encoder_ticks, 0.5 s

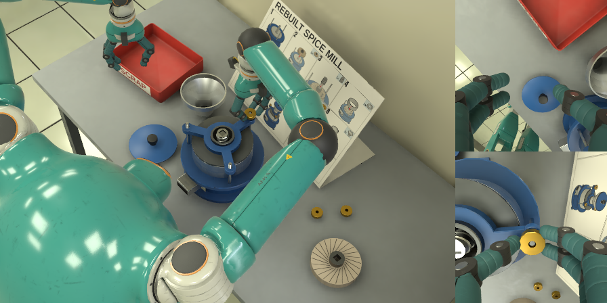R joints 103 30 -82 72 99 -85 76, 515 -5 172, 0 0 -100, 97 -23 0, 20, tips 0 -20 145, 12 17 146, -12 18 146. L joints 115 82 -108 106 -72 74 -8, 441 317 203, 0 1 -100, 66 -76 -1, 48, tips 0 33 146, 12 -32 146, -12 -32 146. Torso joints 479. Base. Camera -293 -529 1382, 46 34 -82, 60 -80 1
3218,2389,1112,2868,3177,1086,2913,20,0,-20,145,12,17,146,-12,18,146,3353,2976,820,3258,1229,2886,1957,48,0,33,146,12,-32,146,-12,-32,146,479,0,0,2048

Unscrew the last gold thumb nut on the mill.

3205,2387,1134,2866,3159,1071,2193,6,0,-7,140,12,8,143,-12,10,143,3351,2974,819,3257,1229,2885,1956,49,0,34,146,12,-32,147,-12,-32,146,480,0,0,2048
